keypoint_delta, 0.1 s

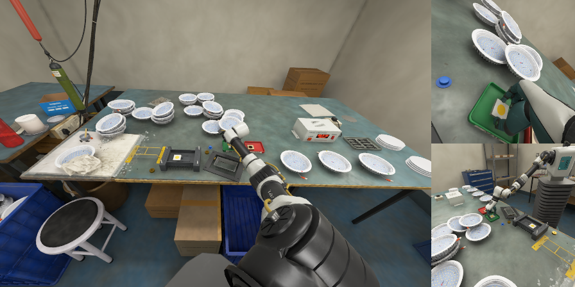R 135 622 705, 0 100 0, -1 0 100, 21, tips 15 21 124, 16 71 125, 7 44 67, -10 40 59, -21 40 54. Base. Head -45 38. Camera 643, 3 66 75, 100 -5 0

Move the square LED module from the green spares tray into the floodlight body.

R500492500500501514500501484t501515497i502486497m500500497r500501498l500501498 B500500500
